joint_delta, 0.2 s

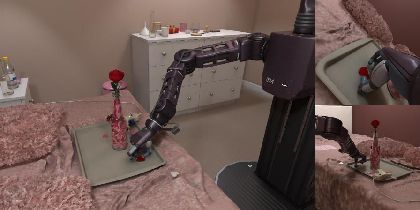R joints 80 27 -113 74 32 -32 77, 644 -87 4, 19 4 -98, 96 22 19, 23, tips 13 14 91, 13 63 92, 5 36 62, -8 34 56, -18 33 50. Torso joints 437. Camera 861 524 514, -39 -82 -42, -91 42 1

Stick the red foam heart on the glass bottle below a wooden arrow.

R496500501499494501503503t500497500i500500500m500500500r500500500l500500500
